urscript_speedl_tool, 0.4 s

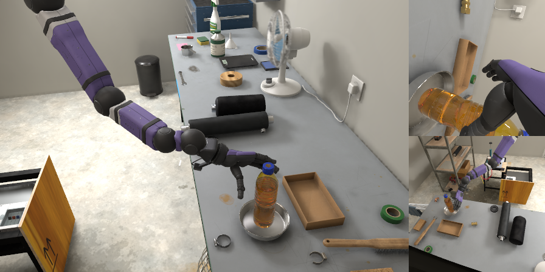R 132 684 703, 53 56 -63, 74 5 67, 93, tips 15 -26 114, 21 119 109, 4 121 113, -12 120 110, -29 115 88. Base. Camera 812, -2 58 82, 100 4 0

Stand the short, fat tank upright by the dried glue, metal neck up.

speedl(in_tool([0.069, 0.173, -0.133, -0.27, 0.28, -0.26]), a=5)
rq_move(0)
set_thumb([0.001, 0.012, 0.004])
set_index([0.000, -0.003, 0.001])
set_middle([0.000, -0.003, 0.000])
set_ring([0.000, 0.000, 0.000])
set_little([0.000, 0.000, 0.000])
set_base([0.000, 0.000, 0.000])
